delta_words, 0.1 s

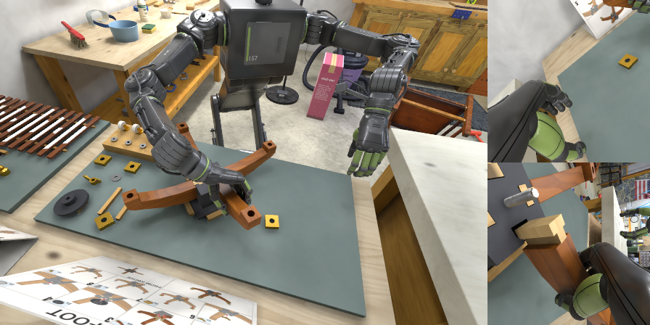R 7 509 329, 29 84 -45, 78 6 62, 27, tips 16 25 124, 20 68 125, 4 66 125, -13 64 121, -28 63 109. L 338 442 449, 1 100 0, 26 0 97, 59, tips 15 -10 124, 21 -83 125, 4 -84 125, -12 -84 122, -27 -83 111. Base. Camera 1385, 5 72 69, 100 -7 0

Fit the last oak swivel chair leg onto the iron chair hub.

R down 7 away 1 tipaway 0 close 15t506554468i500470487m501484493r501493498l500499500 L right 0 open 1t500500500i500500500m500500500r500500500l499496498 B500500500
